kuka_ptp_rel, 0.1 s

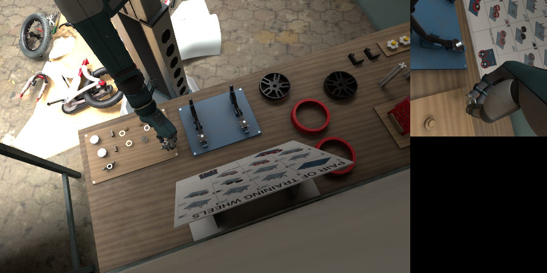R joints -62 61 113 -35 -30, 303 450 62, 33 -3 -94, 7 100 0, 10, tips 15 34 124, 24 59 126, 6 58 124. Torso joints 820. Base. Camera 417 752 825, -25 -25 -94, -55 83 -7

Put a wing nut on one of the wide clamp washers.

PTP_REL {A1 -2.15, A2 -0.07, A3 -1.05, A4 0.91, A5 0.18}
GRIP(0.0)
